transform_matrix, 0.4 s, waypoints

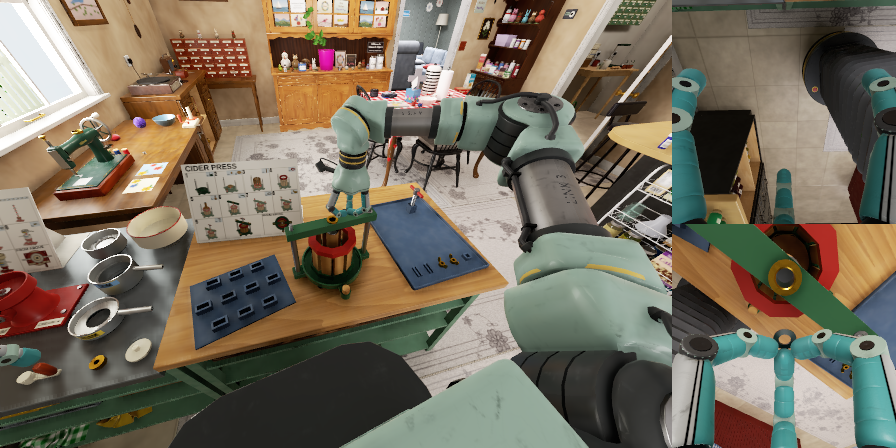R 516 -216 281, 0 0 -100, 10 -99 0, 5, tips 0 -15 132, 12 8 132, -2 1 131. L 292 383 364, 0 0 -100, 36 -93 0, 142, tips 0 82 147, 71 -41 147, -71 -41 147. Base. Head -22 43. Camera 102 -9 673, 68 -28 -68, -37 -93 2
right matrix: 0.995 0.101 -0.001 0.516 0.101 -0.995 -0.003 -0.216 -0.001 0.003 -1.000 0.281; gripper: 0.005; thumb: 0.000 -0.015 0.132; index: 0.012 0.008 0.132; middle: -0.002 0.001 0.131
left matrix: 0.935 0.355 -0.002 0.292 0.355 -0.935 0.004 0.383 0.000 -0.004 -1.000 0.364; gripper: 0.142; thumb: 0.000 0.082 0.147; index: 0.071 -0.041 0.147; middle: -0.071 -0.041 0.147
base: 0.000 0.000 0.000
head: -0.377 0.753

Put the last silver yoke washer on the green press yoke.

right matrix: 0.950 0.313 0.003 0.555 0.313 -0.950 -0.001 -0.093 0.003 0.002 -1.000 0.274; gripper: 0.002; thumb: 0.000 -0.012 0.131; index: 0.010 0.005 0.131; middle: -0.002 0.002 0.131
left matrix: 0.935 0.355 -0.002 0.292 0.355 -0.935 0.003 0.383 -0.001 -0.003 -1.000 0.364
